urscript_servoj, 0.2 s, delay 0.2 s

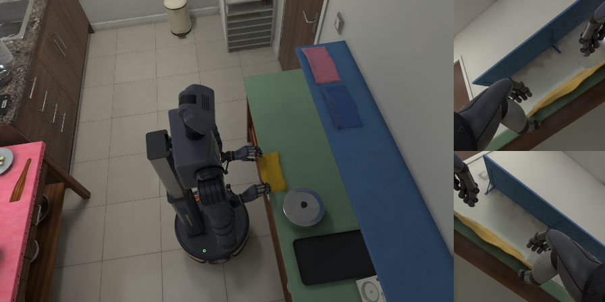R joints 4 24 -85 78 -102 -85 125, 348 -61 792, 91 8 -41, 41 8 91, 53, tips 15 13 124, 21 81 125, 4 81 126, -13 81 122, -28 84 109. L joints 7 36 -88 82 -103 -84 135, 355 141 792, 90 -16 -41, -39 12 -91, 53, tips 15 -13 125, 21 -80 125, 4 -81 126, -13 -81 121, -28 -83 109. Torso joints 782. Base. Camera 100 -701 2378, 5 50 -86, 98 -19 -6
servoj([0.0626, 0.4133, -1.4811, 1.3618, -1.7852, -1.4855, 2.1845]) # right
rq_move(116) # right
set_thumb([0.015, 0.013, 0.124]) # right
set_index([0.021, 0.081, 0.125]) # right
set_middle([0.004, 0.081, 0.126]) # right
set_ring([-0.013, 0.081, 0.122]) # right
set_little([-0.028, 0.084, 0.109]) # right
servoj([0.1149, 0.6355, -1.5273, 1.4238, -1.8003, -1.4664, 2.3646]) # left
rq_move(114) # left
set_thumb([0.015, -0.013, 0.125]) # left
set_index([0.021, -0.080, 0.125]) # left
set_middle([0.004, -0.081, 0.126]) # left
set_ring([-0.013, -0.081, 0.121]) # left
set_little([-0.028, -0.083, 0.109]) # left
set_torso([0.782])
set_base([0.000, 0.000, 0.0000])

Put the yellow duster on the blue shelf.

servoj([0.0748, 0.4275, -1.4615, 1.4138, -1.7208, -1.4152, 2.1513]) # right
rq_move(142) # right
set_thumb([0.015, 0.022, 0.124]) # right
set_index([0.021, 0.076, 0.125]) # right
set_middle([0.004, 0.077, 0.126]) # right
set_ring([-0.013, 0.074, 0.122]) # right
set_little([-0.028, 0.077, 0.109]) # right
servoj([0.1323, 0.6526, -1.5132, 1.4781, -1.7372, -1.3871, 2.3360]) # left
rq_move(144) # left
set_thumb([0.015, -0.022, 0.123]) # left
set_index([0.021, -0.075, 0.125]) # left
set_middle([0.004, -0.077, 0.125]) # left
set_ring([-0.013, -0.074, 0.121]) # left
set_little([-0.028, -0.076, 0.109]) # left
set_base([0.000, 0.000, 0.0001])
